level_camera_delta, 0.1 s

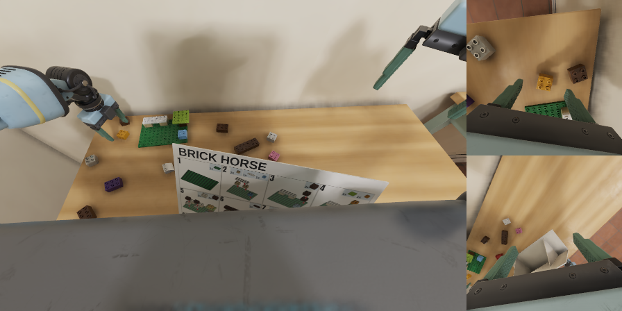R 324 199 236, 0 100 0, 80 0 -61, 110. L -448 501 405, 0 100 1, 27 -1 96, 83. Base. Head -3 60. Camera 551, 0 87 50, 100 0 0

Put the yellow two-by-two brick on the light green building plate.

R500500500 L499522501500499500468
